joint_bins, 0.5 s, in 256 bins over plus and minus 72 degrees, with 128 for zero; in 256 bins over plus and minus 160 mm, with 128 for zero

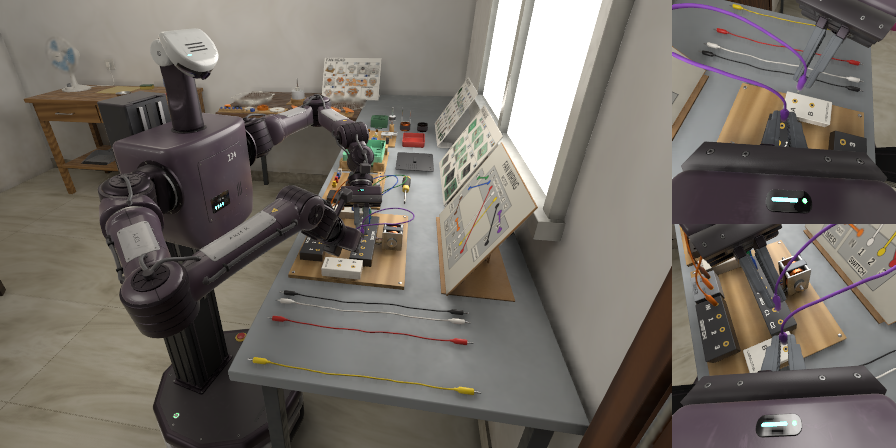R joints 82 39 -78 114 -54 3 82, 446 63 110, 10 70 -71, 99 -14 0, 10. L joints 107 79 -106 128 -45 16 -102, 445 144 110, 27 -66 -70, -93 -38 0, 10. Torso joints 599. Base. Camera 736 -710 657, -34 79 -50, 92 39 -1

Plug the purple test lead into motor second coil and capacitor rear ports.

128 128 128 128 128 128 128 0 128 127 128 128 128 128 128 0 128 128 128 128
